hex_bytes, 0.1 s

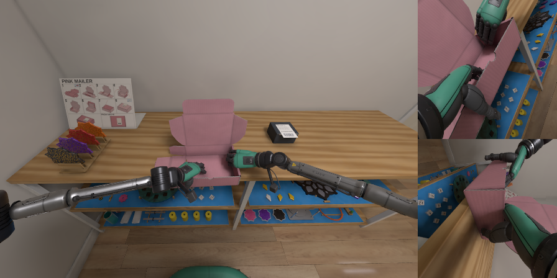R 123 519 425, -16 69 70, -99 -9 -13, 6, tips 19 42 124, 21 64 124, 4 62 125, -12 63 122, -27 65 109. L -56 540 328, 7 99 13, -58 15 -80, 96, tips 15 12 123, 21 -106 124, 4 -108 125, -13 -107 122, -28 -104 102. Base. Head 0 37. Camera 547, 0 67 75, 100 0 0

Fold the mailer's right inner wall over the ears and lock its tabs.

80980180C800800800FFF80080080080080080080080080080080080080080080080080080080080080000D800800800800800800800800800800800800800800800800800800800800
